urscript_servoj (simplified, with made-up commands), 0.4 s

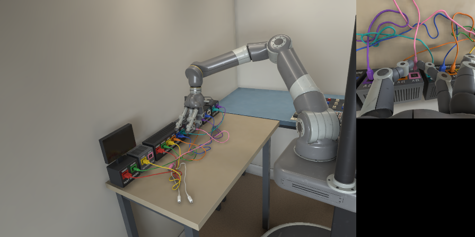R joints 51 52 72 92 -64 83 -92, 632 -8 71, -1 19 -98, -6 98 19, 5, tips 0 -16 175, 30 118 163, 0 12 177, -30 123 158. Torso joints 606. Base. Camera -143 940 653, 63 -67 -40, -76 -64 -13
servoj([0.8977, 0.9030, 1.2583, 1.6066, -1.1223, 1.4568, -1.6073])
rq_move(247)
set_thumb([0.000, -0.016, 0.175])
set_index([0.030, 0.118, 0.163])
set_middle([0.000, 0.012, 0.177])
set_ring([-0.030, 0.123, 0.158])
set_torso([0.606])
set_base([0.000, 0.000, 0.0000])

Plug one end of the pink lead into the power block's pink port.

servoj([0.8770, 0.9128, 1.2449, 1.5813, -1.1272, 1.4628, -1.6148])
rq_move(255)
set_thumb([0.000, 0.007, 0.163])
set_index([0.030, 0.121, 0.160])
set_middle([0.000, -0.024, 0.156])
set_ring([-0.030, 0.126, 0.156])
set_base([0.000, 0.000, 0.0001])
